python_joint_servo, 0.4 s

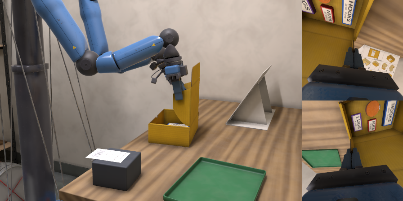R joints -13 25 89 -4 -103 16, 605 -107 198, 21 -2 -98, 8 100 0, 6. L joints -15 8 101 -10 -73 16, 598 118 164, 60 2 -80, -2 100 0, 6. Torso joints 770. Base. Camera 793 -1267 454, -24 94 -23, 97 25 1
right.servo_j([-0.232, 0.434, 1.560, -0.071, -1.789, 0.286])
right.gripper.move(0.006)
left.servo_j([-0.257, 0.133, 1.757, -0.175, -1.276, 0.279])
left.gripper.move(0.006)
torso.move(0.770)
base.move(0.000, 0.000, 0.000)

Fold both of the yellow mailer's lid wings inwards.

right.servo_j([-0.287, 0.221, 1.775, -0.154, -1.573, 0.389])
right.gripper.move(0.000)
left.servo_j([-0.323, -0.021, 1.774, -0.357, -0.952, 0.496])
left.gripper.move(0.000)
